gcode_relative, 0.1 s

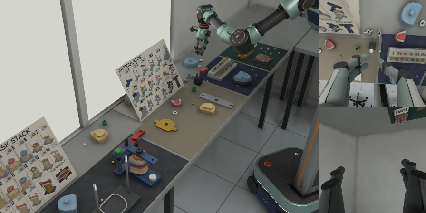R 473 -248 1134, 97 4 -25, -7 99 -12, 126, tips 0 -75 146, 12 74 147, -12 74 147. L 455 503 1014, -1 3 -100, 51 -86 -3, 17, tips 0 18 145, 12 -17 147, -12 -17 147. Base. Camera -1181 1486 2019, 74 -33 -59, -40 -91 0

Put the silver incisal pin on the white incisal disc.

T1 G91 G1 X0.4 Y1.4 Z0.1
T2 G91 G1 X0.4 Y1.2 Z-0.8
M100 (base) 0.2 0.5 0.0
